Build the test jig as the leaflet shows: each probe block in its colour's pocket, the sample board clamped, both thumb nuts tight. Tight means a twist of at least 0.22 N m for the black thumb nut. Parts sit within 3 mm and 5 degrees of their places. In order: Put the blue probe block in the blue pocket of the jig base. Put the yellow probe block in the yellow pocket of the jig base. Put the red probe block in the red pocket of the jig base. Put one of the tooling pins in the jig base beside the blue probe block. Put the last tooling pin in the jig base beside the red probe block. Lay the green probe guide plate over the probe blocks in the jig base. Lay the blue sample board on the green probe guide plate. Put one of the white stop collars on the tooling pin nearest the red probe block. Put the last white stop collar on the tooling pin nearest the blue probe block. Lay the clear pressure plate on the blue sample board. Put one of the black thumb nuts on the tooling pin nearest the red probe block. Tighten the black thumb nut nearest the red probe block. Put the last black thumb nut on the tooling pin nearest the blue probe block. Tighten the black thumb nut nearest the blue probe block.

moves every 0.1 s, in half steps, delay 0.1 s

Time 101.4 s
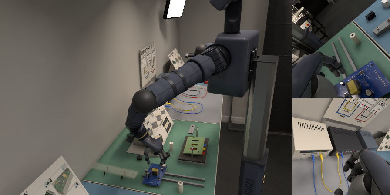C521 R568627674499600500450499587023t516520606i516574607m506543574r490540566l479539559e659573673 L502685509500600500405500530046t515484624i523424625m506422625r490460566l479461560e495587464

R500500500 L500530498
L500540498
L498542500
R500500500500502500500 L500536502
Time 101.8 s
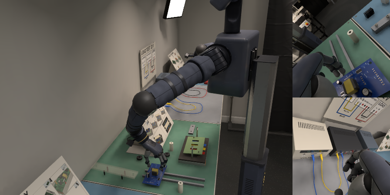C521 R568627674499600500450499587023t516520606i516574607m506543574r490540566l479539559e659573673 L502691509500600500405500530046t515484624i523424625m506422625r490460566l479461560e495589466

L500524500
L502512498
hold
L500500500
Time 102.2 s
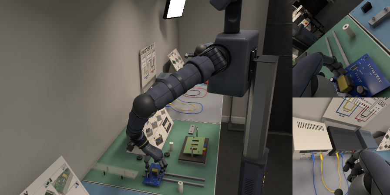C521 R568627674499600500451499587023t516520606i516574607m506543574r490540566l479539559e659574673 L502697509500600500405500530046t515484624i523424625m506422625r490460566l479461560e495593469

hold
hold
hold
Lt500494500i500504500m500504500
hold
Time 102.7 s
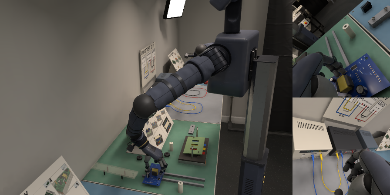C521 R568627674499600500451499587023t516520606i516574607m506543574r490540566l479539559e659574673 L502697509500600500405500530046t515483624i523424625m506423625r490460566l479461560e495593469

Lm500504500
Lt500496500i500503500m500504500
Lt500497500i500503500m500504500
Lt500497500m500504500
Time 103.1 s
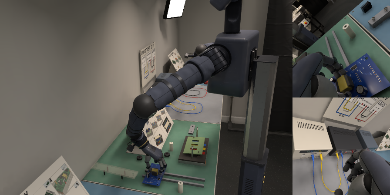C521 R568627674499600500451499587023t516520606i516574607m506543574r490540566l479539559e659574673 L502697509500600500405500530034t515477624i523429625m506428625r490460566l479461560e495593469

Lt500496500i500503500m500504500
Lm500504500
Lt500499500i500503500m500499500
Lt500501500i500503501m500499500
Lt500494499i500501500m500503499
